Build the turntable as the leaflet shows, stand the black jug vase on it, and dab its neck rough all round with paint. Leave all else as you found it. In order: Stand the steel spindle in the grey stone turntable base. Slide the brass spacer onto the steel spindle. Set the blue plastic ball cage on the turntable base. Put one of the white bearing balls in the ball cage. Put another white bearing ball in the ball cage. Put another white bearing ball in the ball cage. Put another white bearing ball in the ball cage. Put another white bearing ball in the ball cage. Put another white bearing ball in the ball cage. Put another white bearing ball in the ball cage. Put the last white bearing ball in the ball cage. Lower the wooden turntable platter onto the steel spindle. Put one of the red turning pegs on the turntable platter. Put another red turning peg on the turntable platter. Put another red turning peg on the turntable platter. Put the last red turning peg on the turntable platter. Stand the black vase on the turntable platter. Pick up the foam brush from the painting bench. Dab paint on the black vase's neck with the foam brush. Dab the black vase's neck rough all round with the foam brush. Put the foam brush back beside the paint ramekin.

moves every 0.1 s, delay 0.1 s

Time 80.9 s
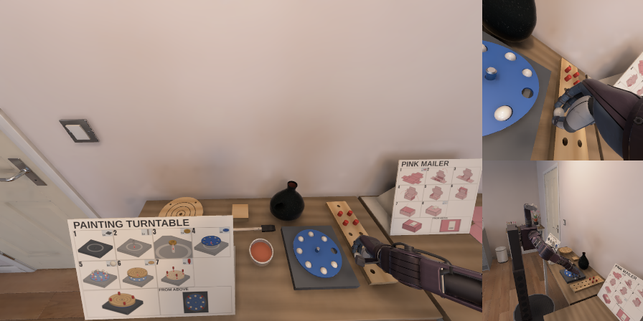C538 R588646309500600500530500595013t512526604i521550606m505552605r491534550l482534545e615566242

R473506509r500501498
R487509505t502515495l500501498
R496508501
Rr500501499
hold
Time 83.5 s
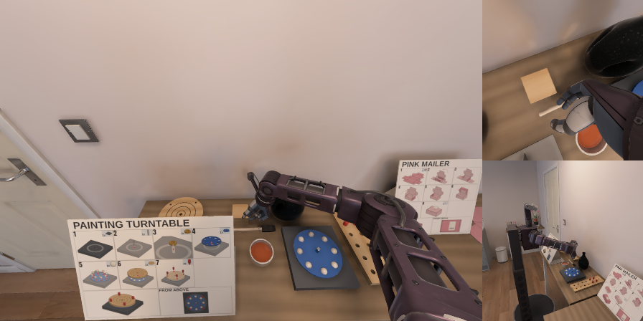C538 R498641340427565478556575535026t512520604i520558605m505559605r492534555l482532550e566583300

R436507520488517515500
R439510518489517515500
R449518513492513511500
R464527507496508507500
R479526502
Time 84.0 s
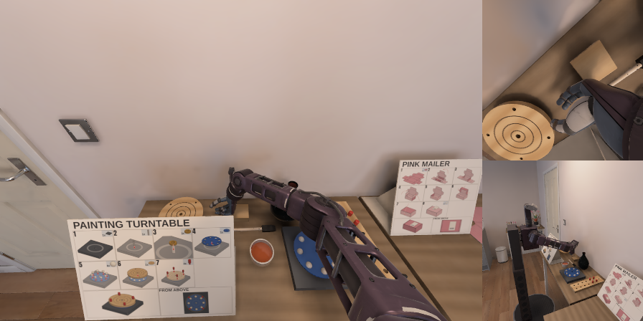C538 R468646349410543489542590505026t512520604i520558605m505559605r492534555l482532550e539591302

R490520499500501501500
R497510499
hold
hold
hold
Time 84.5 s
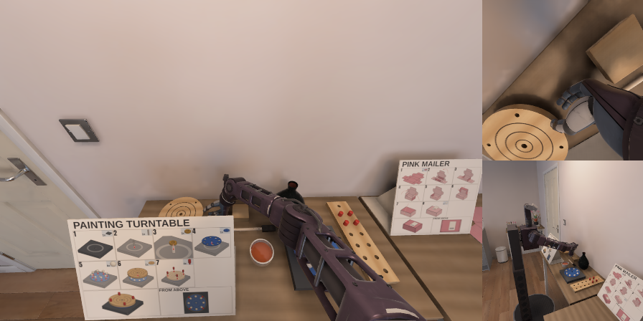C538 R464653350409541491541591504026t512520604i520558605m505559605r492534555l482532550e533594300

hold
hold
R500500498
hold
hold
R500499499
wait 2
R491499498
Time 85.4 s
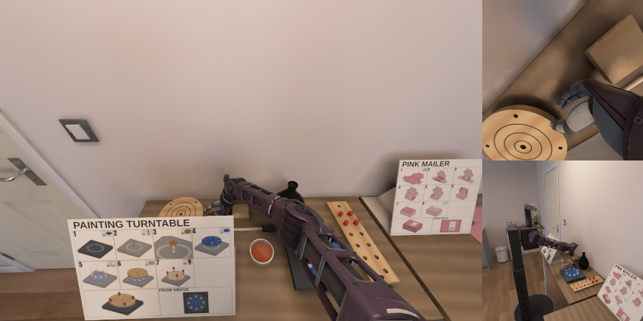C538 R464653350409541491541591504026t512520604i520558605m505559605r492534555l482532550e534594300

R483498497
R480498496
R484499497
R492500498
hold
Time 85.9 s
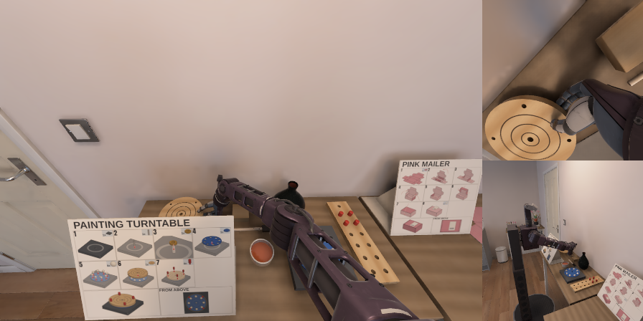C538 R457653349409541490541591504026t512520604i520558605m505559605r492534555l482532550e528593300

hold
Rt500505500i500495500m500495500
hold
Ri500495500m500495500
Rt500504500i500495500m500495500
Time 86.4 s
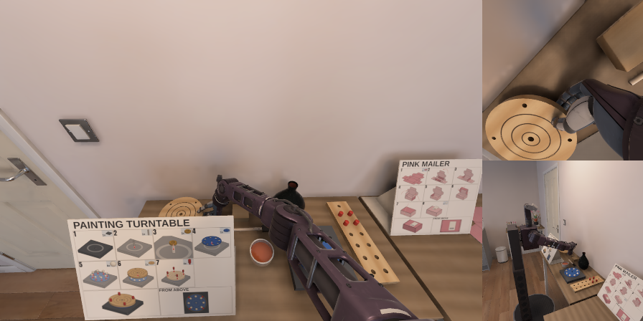C538 R457653349409541491541591504017t512524604i520554605m505554605r492534555l482532550e528593300

Rt500504500i500495500m500495500
Rt500502500i500495500m500495500
R499499499t501505499i499497499m500498499
Rt502515495i498493497m500494496r500500498l500501498
Rt503525490i498489495m500490494l501500498
Rt503526489i498488495m499488494r500500497l501500498
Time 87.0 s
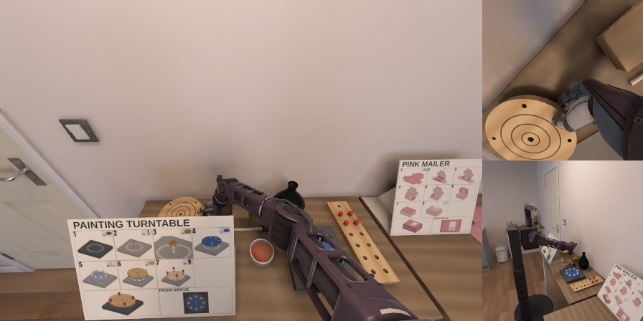C538 R457652349409541490541591504011t513527604i520550605m505551605r492534554l482533549e528593300

R500499499500501501500i498487495m499487494l501500498
R500498499500501505500i497486495r500500498
R500497499499500510500r500500498l500500498
R500495499498499517500r500500498l500500498
R501493499498500521500
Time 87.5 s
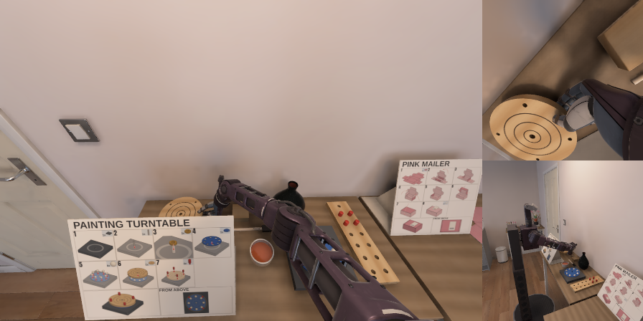C538 R457651349406532490531595503009t512527604i520549605m505549605r492534551l483533546e530596299

R501490499499501523500t503525489i498488495m499489495r500500498l500500498
R502485499499501522500
R510475498499500517500
R521467497499500511500t503527488i499490496m500491496r500501499l500501499e540501499
R533463495500501505500
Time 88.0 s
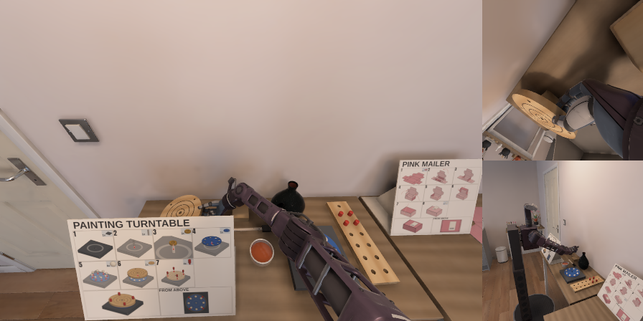C538 R460642348400498491498600500009t512527604i519548605m505548604r492534549l482533544e542601296

R542466494500501502500
R547468494500502501500
R547470494r499501499l500501499
R547470493500501501500
R547471492500501501500
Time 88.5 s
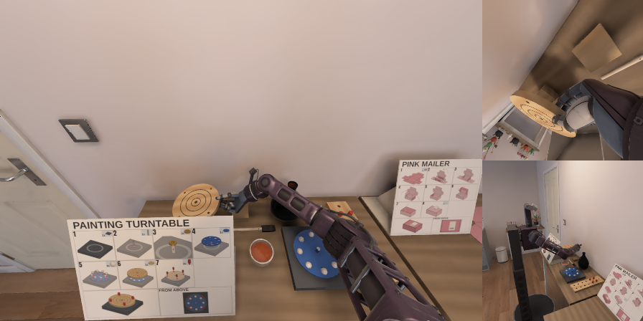C538 R482626346400496494496600500009t512527604i520547605m506548604r492535548l482534543e568597292

R548474490500502501500
R549477488500502501500
R549481486500502501500
R550485484
R550489481500501501500e536486472
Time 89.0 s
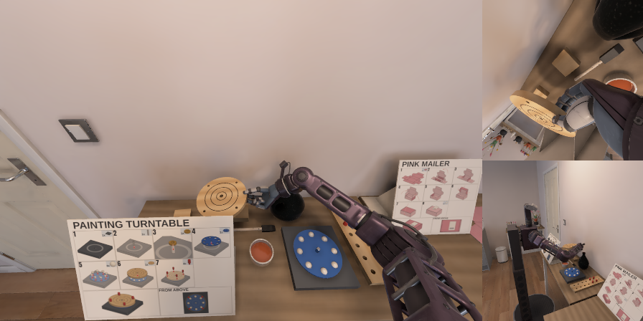C538 R508614341400495498495600500009t512527604i520547605m506548604r491535547l482535543e588591281

R550492479500502501500t504527488m499492497r500501499
R549497477500502501500
R549500475500502501500
R549503474
R547504474500502500500
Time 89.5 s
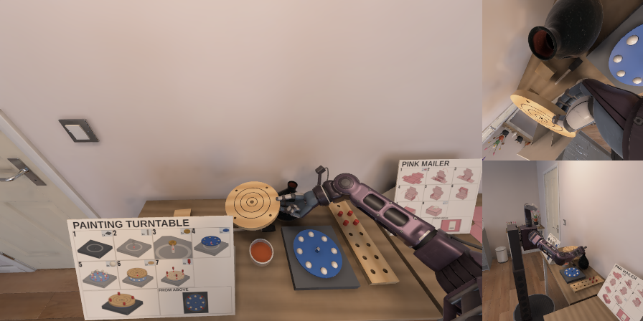C538 R534612330400495502495600500009t513527604i520548605m505548604r491536547l482535542e604584264

R543505475
R537505478500501500500
R526503485500501501500
R516502490
hold
